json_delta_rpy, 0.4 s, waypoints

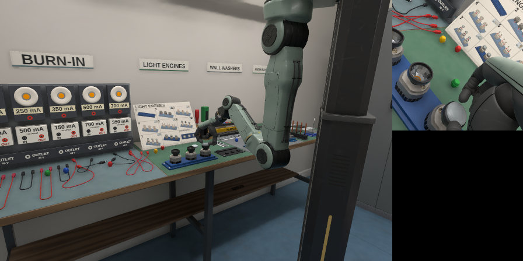R 439 -196 878, 2 0 -100, 99 -17 2, 21, tips 22 28 129, 23 84 131, 8 53 85, -13 50 75. Base. Camera -24 826 1233, 44 -86 -24, -89 -46 2

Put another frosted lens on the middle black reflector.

{"arm": {"position": {"x": -0.2, "y": -1.1, "z": 1.0}, "thumb": {"thumb_x": 0.4, "thumb_y": -0.6, "thumb_z": 0.0}, "index": {"index_x": -0.7, "index_y": -0.1, "index_z": -0.3}, "middle": {"middle_x": 0.0, "middle_y": 0.1, "middle_z": 3.9}, "ring": {"ring_x": 0.0, "ring_y": -0.6, "ring_z": 3.3}}}
